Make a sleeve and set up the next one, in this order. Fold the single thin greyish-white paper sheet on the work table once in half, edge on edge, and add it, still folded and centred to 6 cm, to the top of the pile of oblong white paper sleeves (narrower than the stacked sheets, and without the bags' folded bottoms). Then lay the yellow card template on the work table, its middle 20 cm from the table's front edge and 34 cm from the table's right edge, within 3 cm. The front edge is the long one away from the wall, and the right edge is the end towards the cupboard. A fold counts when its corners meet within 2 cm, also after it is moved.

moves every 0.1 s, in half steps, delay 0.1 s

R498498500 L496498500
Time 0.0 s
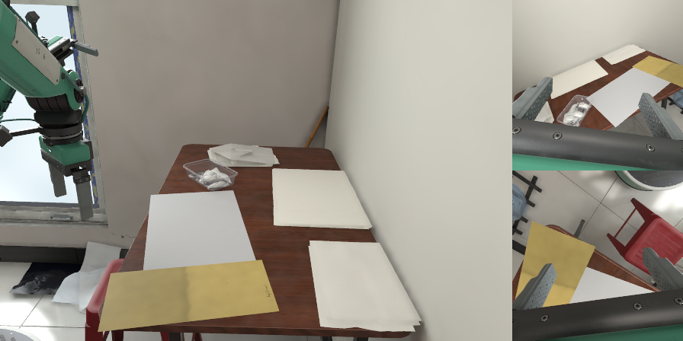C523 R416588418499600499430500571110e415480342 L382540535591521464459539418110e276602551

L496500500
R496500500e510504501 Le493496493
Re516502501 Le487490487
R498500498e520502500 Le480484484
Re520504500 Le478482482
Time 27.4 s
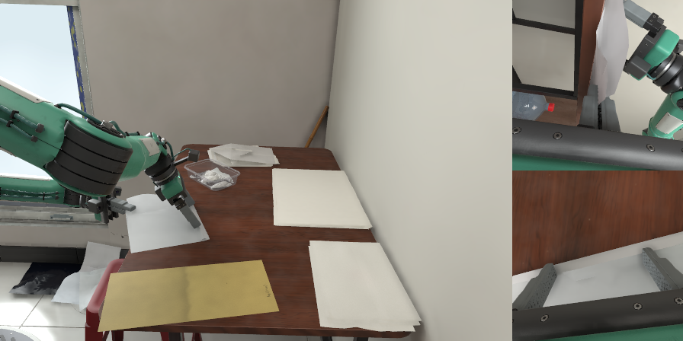C523 R463628486547587513526500404109e439550390 L421630488588500452500400500002e286606491

R441418487525510492495 L496496498500502498540
R428430482533516491500 L498496498500500500500
R420446481539520490492 L494498503
R418466479541522488500 L471498511
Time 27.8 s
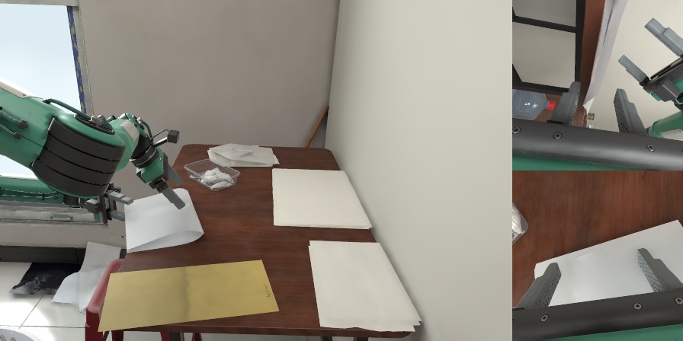C523 R452612483553581524519516403098e438547381 L420630488588500452500400500044e285606491

R418482477543522488492 L447498519
R418492477545522488500e474536474 L432496524
R420496477545524488492 L426490529500500500508
R420498477545524488500 L421486533
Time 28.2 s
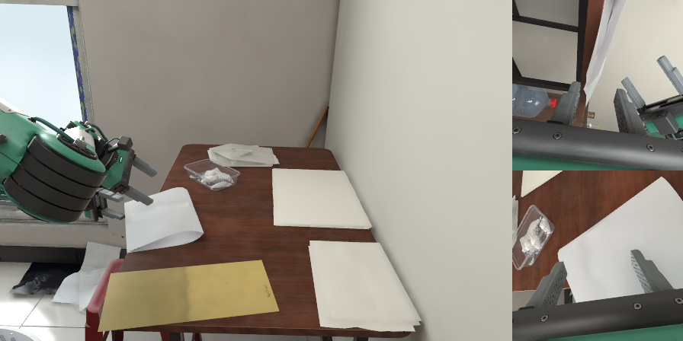C523 R435607479564566538506545411082e433552373 L411629492588500452500400500044e276608493

R424500477545522488493 L417478540500500498506
R434506480545522488500 L414472544e425500515
R448514485543524488495 L412470544500500498507e425496515
R463522489543524488500 L410470544e423494517
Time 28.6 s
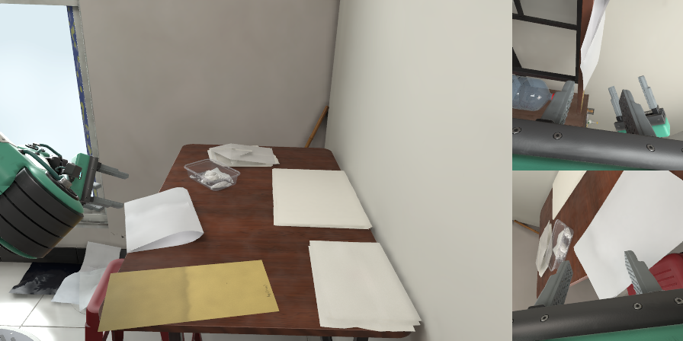C523 R420607474577546545497573431067e425565371 L393625500588500452500400500058e259609496

R473530494545522488494 L415472542e429492517
R478532496545522488500 L448482525500502500500e457494510
R479532494545522488494 L483494508e488498505
R479534494545522488500
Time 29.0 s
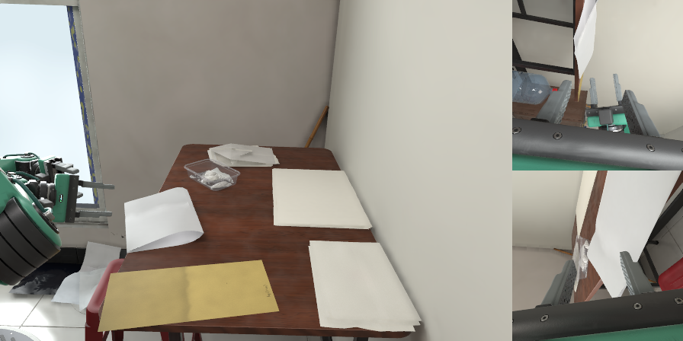C523 R413613472587524542494591460056e414578373 L377620508588500452500400500065e245608499

R481536494543522490496e440554520
R488538495537520491500e435552512
R494542497527516491500e436544508
R506548499518510496500e457530510
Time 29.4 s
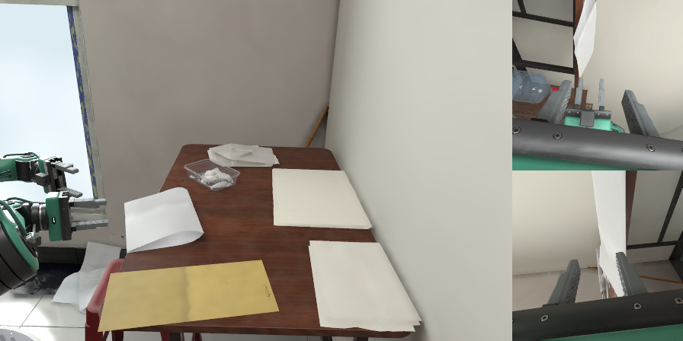C523 R410621471595504532498600492046e401589377 L377620508587500451500400500065e245608499

R514548503508504499500 L498498500
R512530501502502500500
R502510500
hold
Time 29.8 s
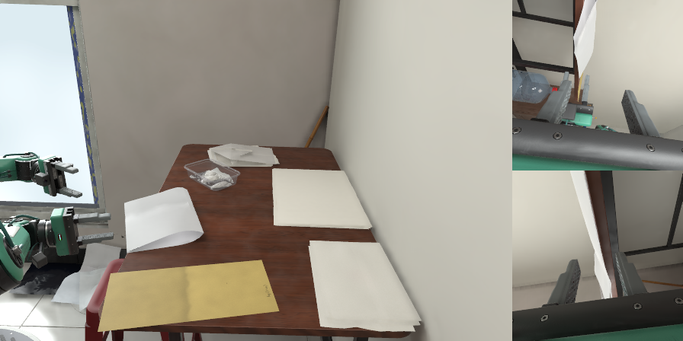C523 R412630471596500527500600500046e395594379 L377620508587500451500400500065e245608499

hold
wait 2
L498500498
hold
hold
